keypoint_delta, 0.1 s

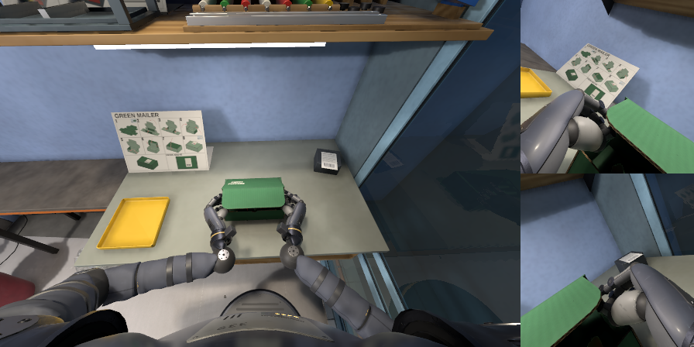R 94 578 368, -42 31 85, 82 -27 50, 0, tips 22 40 124, 29 58 128, 5 50 125, -12 46 120, -27 48 108. L -135 579 355, 32 31 90, 88 27 -40, 0, tips 20 -44 123, 24 -63 127, 3 -53 126, -12 -53 120, -28 -50 109. Base. Head 0 50. Camera 705, 0 77 64, 100 0 0

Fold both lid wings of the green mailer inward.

R505502504491507492490507494t498526488i490477491m500494497r500500500 L494502504511507492512507494t498478489i496523492m501509495r500500500l500500500 B500500500
